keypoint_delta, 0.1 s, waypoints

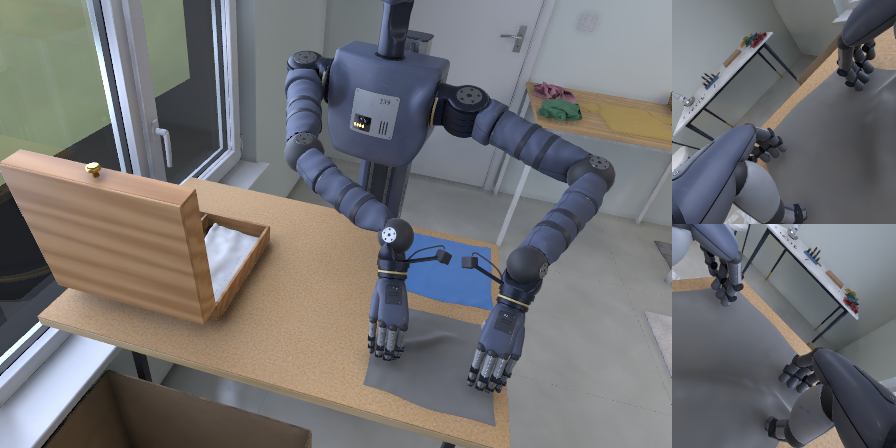R 182 732 622, 0 100 -3, -4 -3 -100, 46, tips 15 16 124, 21 77 125, 4 77 125, -13 78 122, -27 80 109. L 354 726 571, -1 100 -3, 46 3 89, 70, tips 15 -4 124, 21 -89 125, 4 -89 125, -12 -89 122, -28 -91 109. Base. Camera 1569, 5 58 81, 100 -9 0

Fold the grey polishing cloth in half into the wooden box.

R501505499498500497499500506t500500500i500499500m500499500r500500499l500500500 L500504500498501496503501503t500500500i500500500m500500500r500500500l499500500 B500500500
